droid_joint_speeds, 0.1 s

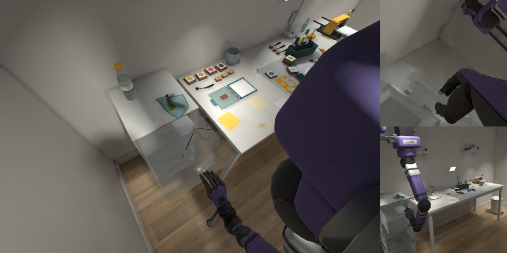R joints 90 -40 80 0 79 0, 16 -189 188, 0 -99 -13, 0 -13 99, 20, tips 15 30 122, 21 61 122, 4 68 120, -12 63 119, -28 67 108. Torso joints 389. Base. Head -122 58. Camera 163 -58 914, -28 -45 -85, -85 53 0

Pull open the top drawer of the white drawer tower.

[0.00, 0.00, 0.00, 0.00, 0.00, 0.00, 0.77, -0.001, -0.023, -0.003, 0.001, 0.019, -0.001, 0.000, 0.019, 0.000, 0.000, 0.016, 0.000, 0.001, 0.015, 0.002, 0.000, 0.000, 0.000, 0.00, 0.00, 0.00]
